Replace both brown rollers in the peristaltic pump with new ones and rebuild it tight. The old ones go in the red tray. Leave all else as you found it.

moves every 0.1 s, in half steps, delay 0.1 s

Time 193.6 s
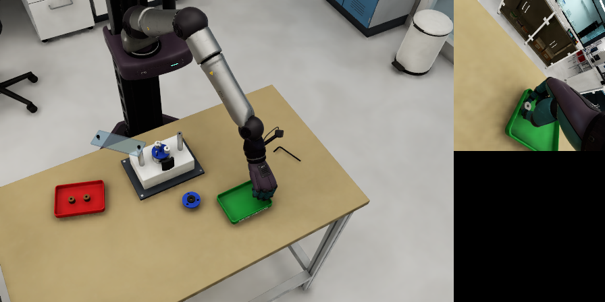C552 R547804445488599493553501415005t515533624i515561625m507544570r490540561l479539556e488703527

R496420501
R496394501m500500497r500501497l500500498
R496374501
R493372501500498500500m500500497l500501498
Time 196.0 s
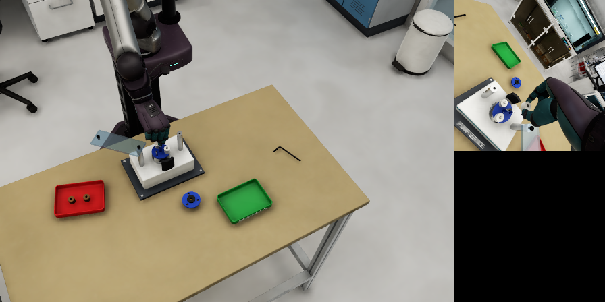C552 R464766467489599490568500426005t515533624i515561625m507545562r490542556l478542551e423667560

R494562503
R497546503
R500528503
hold
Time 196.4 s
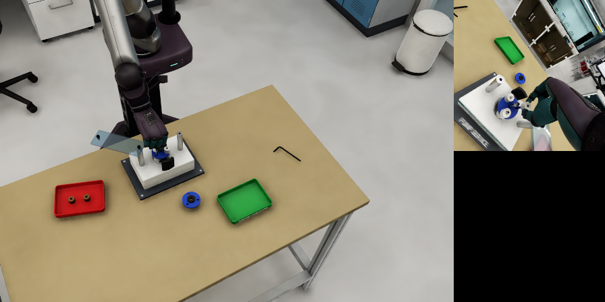C552 R463775468489599491568501426005t515533624i515561625m507545562r490542556l478542551e421669555

hold
hold
R499498501
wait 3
R501498501
hold
hold
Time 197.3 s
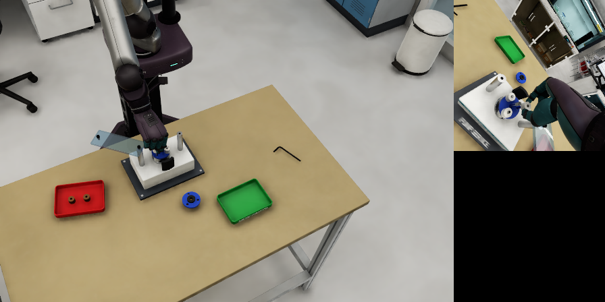C552 R463775468489599491568501426005t515533624i515561625m507545562r490542556l478542551e421669555

hold
Rt501519493i504480492r500501500
R499500504
R499504504
R499506504
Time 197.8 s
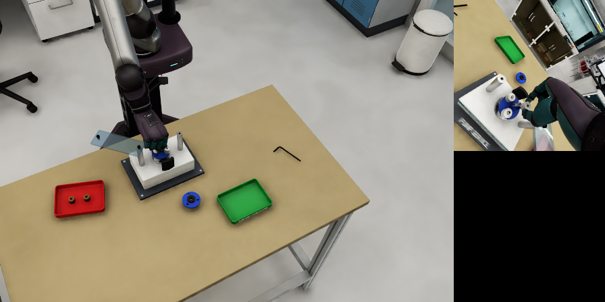C552 R463775468489599491568501426005t514533624i518561626m507545562r490543556l478542551e421669555

R500506503
R499506501
R499504501
R499504501
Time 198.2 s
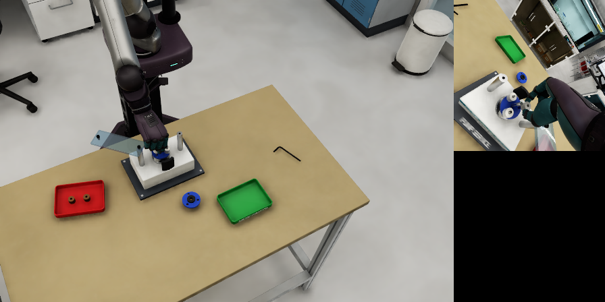C552 R463777468489599491568501426005t514533624i518561626m507545562r490543556l478542551e421669554

Rt504519493
R499502501
R499504501
R499506501
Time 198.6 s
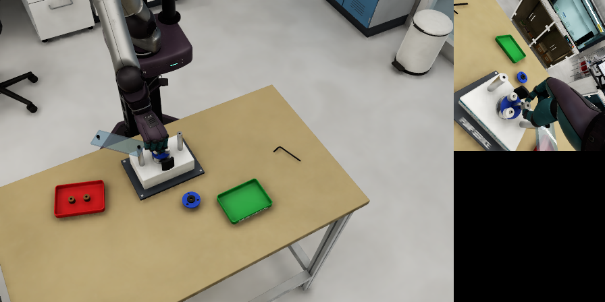C552 R463777468489599491568501426005t514533624i518561626m507545562r490543556l478542551e421670553

R500510503
R500512503
R500514503t505519493
R499514501
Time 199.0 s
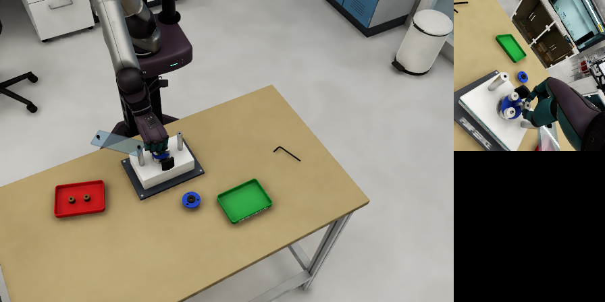C552 R463779468489599491568501426005t515533624i518561626m507545562r490543556l478542551e421670552

R499514501
R500512503
R500510503
hold
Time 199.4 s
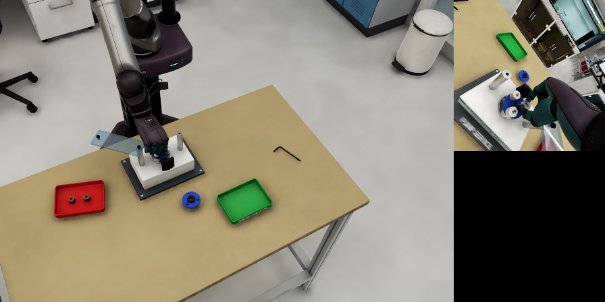C552 R463781468489599491568501426005t517533624i518561626m507545562r490543556l478542551e420671551

hold
hold
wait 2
Rt502514496i501485495
Rt501505499i500495499
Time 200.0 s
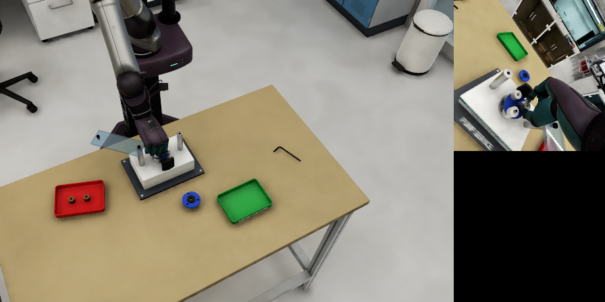C552 R463782468489599491568501426005t517533624i518561626m507545562r490543556l478542551e420671550

Rt500499500i500501500
Rt500497500i500503500
Rt500495500i500505500
Rt499491500i499509500m500499505r500498503l501498502
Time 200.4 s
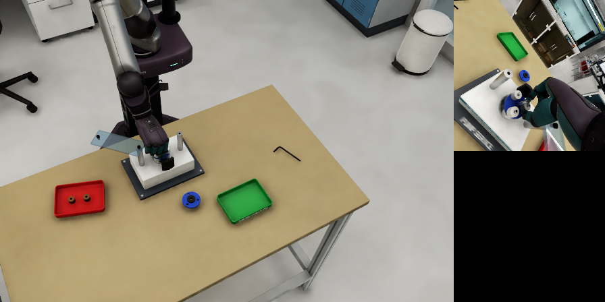C552 R463782468489599491568501426011t516529624i517564626m507545562r490543556l478542551e420671550

Rt499494500i498506500m500499506r500497504l501497503
Rm499500507r500498507l500499504
Rm499500506l500499503
Rm500500505r500500504
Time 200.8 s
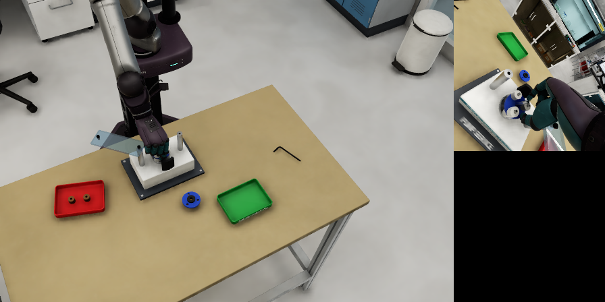C552 R463782468489599491568501426019t515523624i516570626m506544569r490540562l478539555e420671550

Rr500500502l500500502
Rm500500502r500500502l501500502
hold
Rl500500502
Rl500500502
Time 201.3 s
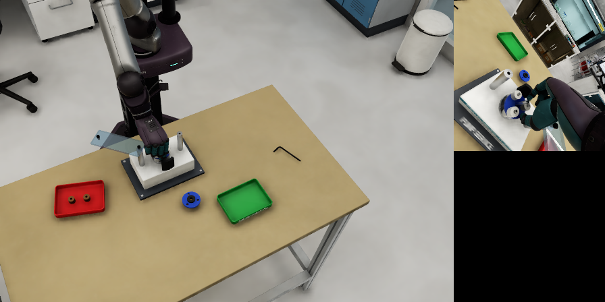C552 R463782468489599491568501426019t515523624i515570626m506544574r490540566l479539559e420671550

Ri499500499
hold
R500486503
R500464503
R499438501
R500414503
